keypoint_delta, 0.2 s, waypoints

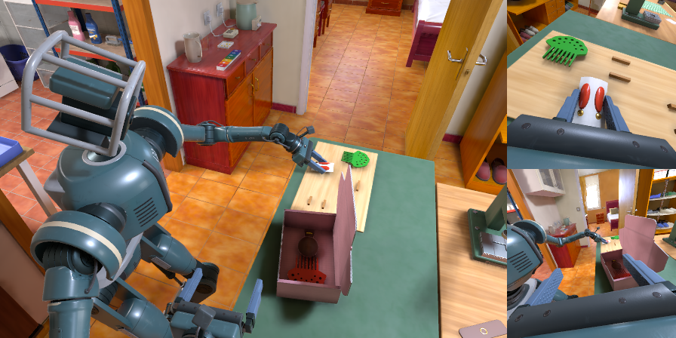R -60 575 332, 26 18 95, 96 -8 -25, 110. L 245 837 958, 79 58 -21, -25 0 -97, 44. Base. Camera 1720, -1 66 75, 100 2 0

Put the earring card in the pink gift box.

R500500500 L500500500501500505499500496 B500500500
